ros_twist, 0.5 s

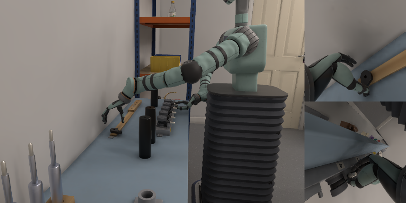R 349 -93 52, 100 4 1, -3 90 -42, 21, tips 13 23 104, 18 56 105, 3 57 105. L 631 312 65, 0 0 -100, -98 -21 0, 70, tips 13 2 105, 18 -80 106, 3 -81 105. Base. Camera 285 1375 451, 14 -96 -25, -99 -15 1

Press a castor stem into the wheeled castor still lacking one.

right_twist: {linear: {x: -0.039, y: 0.005, z: 0.006}, angular: {x: 0.00, y: 0.00, z: 0.00}}
right_gripper: {position: 0.022}
right_thumb: {thumb_x: 0.000, thumb_y: 0.000, thumb_z: 0.000}
right_index: {index_x: 0.000, index_y: 0.000, index_z: 0.000}
right_middle: {middle_x: 0.000, middle_y: 0.000, middle_z: 0.000}
left_twist: {linear: {x: 0.000, y: 0.000, z: 0.000}, angular: {x: 0.00, y: 0.00, z: 0.00}}
left_gripper: {position: 0.070}
left_thumb: {thumb_x: 0.000, thumb_y: 0.000, thumb_z: 0.000}
left_index: {index_x: 0.000, index_y: 0.000, index_z: 0.000}
left_middle: {middle_x: 0.000, middle_y: 0.000, middle_z: 0.000}
cmd_vel: {linear: {x: 0.000, y: 0.000}, angular: {z: 0.000}}
